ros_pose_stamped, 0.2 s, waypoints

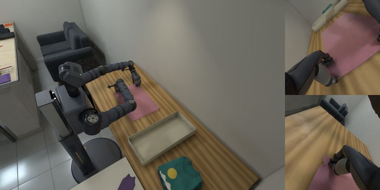R 439 265 816, 1 0 -100, 11 99 0, 0, tips 13 45 121, 22 46 124, 3 46 125, -12 47 122, -28 49 109. L 654 260 822, 0 -4 -100, -1 100 -4, 44, tips 15 -17 124, 21 -77 125, 4 -76 126, -13 -77 122, -28 -79 109. Base. Camera 27 -858 1896, 39 61 -69, 84 -54 0
right_pose: {position: {x: 0.4395, y: 0.2653, z: 0.8159}, orientation: {x: 0.055, y: 0.998, z: 0.002, w: 0.004}}
right_gripper: {position: 0.0000}
right_thumb: {thumb_x: 0.0127, thumb_y: 0.0450, thumb_z: 0.1213}
right_index: {index_x: 0.0215, index_y: 0.0457, index_z: 0.1240}
right_middle: {middle_x: 0.0033, middle_y: 0.0460, middle_z: 0.1245}
right_ring: {ring_x: -0.0124, ring_y: 0.0470, ring_z: 0.1218}
right_little: {little_x: -0.0275, little_y: 0.0486, little_z: 0.1092}
left_pose: {position: {x: 0.6540, y: 0.2601, z: 0.8215}, orientation: {x: 0.005, y: -1.000, z: 0.018, w: 0.001}}
left_gripper: {position: 0.0439}
left_thumb: {thumb_x: 0.0147, thumb_y: -0.0174, thumb_z: 0.1240}
left_index: {index_x: 0.0207, index_y: -0.0765, index_z: 0.1253}
left_middle: {middle_x: 0.0043, middle_y: -0.0760, middle_z: 0.1256}
left_ring: {ring_x: -0.0128, ring_y: -0.0766, ring_z: 0.1216}
left_little: {little_x: -0.0277, little_y: -0.0788, little_z: 0.1090}
base: {forward: 0.0000, left: 0.0000, turn_left: 0.000}

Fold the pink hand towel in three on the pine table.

right_pose: {position: {x: 0.4404, y: 0.2644, z: 0.8112}, orientation: {x: 0.056, y: 0.998, z: 0.000, w: 0.003}}
right_thumb: {thumb_x: 0.0200, thumb_y: 0.0734, thumb_z: 0.1050}
right_index: {index_x: 0.0178, index_y: 0.0267, index_z: 0.1133}
right_middle: {middle_x: 0.0055, middle_y: 0.0359, middle_z: 0.1186}
right_ring: {ring_x: -0.0124, ring_y: 0.0476, ring_z: 0.1219}
right_little: {little_x: -0.0272, little_y: 0.0487, little_z: 0.1092}
left_pose: {position: {x: 0.6539, y: 0.2541, z: 0.8213}, orientation: {x: 0.005, y: -1.000, z: 0.028, w: 0.002}}
left_gripper: {position: 0.0440}
left_thumb: {thumb_x: 0.0142, thumb_y: -0.0167, thumb_z: 0.1233}
left_index: {index_x: 0.0206, index_y: -0.0766, index_z: 0.1252}
left_ring: {ring_x: -0.0129, ring_y: -0.0765, ring_z: 0.1216}
left_little: {little_x: -0.0275, little_y: -0.0784, little_z: 0.1089}
